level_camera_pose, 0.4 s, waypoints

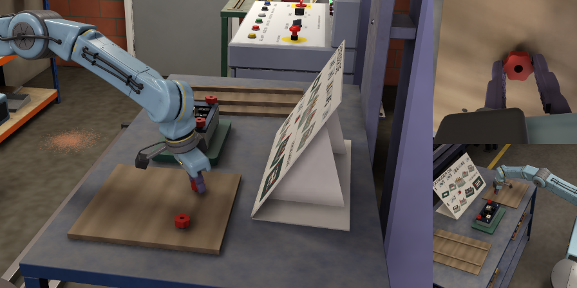R -45 583 1056, 24 97 11, 43 0 -90, 29. Base. Camera 615, 0 43 90, 100 0 0
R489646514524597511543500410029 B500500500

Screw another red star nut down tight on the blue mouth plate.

R486636522518597514565499424000
